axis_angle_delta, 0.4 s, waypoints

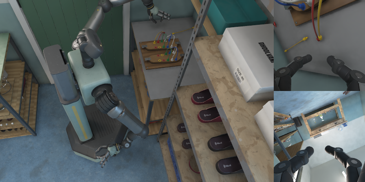R -78 -310 412, -99 9 -7, -11 -95 30, 22, tips 0 -21 145, 23 103 129, 0 19 147, -23 103 129. L 739 363 909, 44 -22 -87, -69 54 -48, 30, tips 0 25 145, 23 -102 129, 0 -23 147, -23 -98 133. Base. Camera -77 -852 2089, 26 47 -84, 90 -42 4

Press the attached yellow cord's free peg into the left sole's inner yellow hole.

right position: 0.0 0.0 0.0; thumb: 0.0 0.0 0.0; index: 0.0 0.0 0.0; middle: 0.0 0.0 0.0; ring: 0.0 0.0 0.0
left position: 1.8 0.4 -4.3; rotation: -0.54 0.12 0.84 15.8; gripper: 3.0; thumb: 0.0 0.0 0.0; index: 0.0 -0.1 0.0; middle: 0.0 0.0 0.0; ring: 0.0 -0.4 -0.4
base: 0.0 0.0 0.0
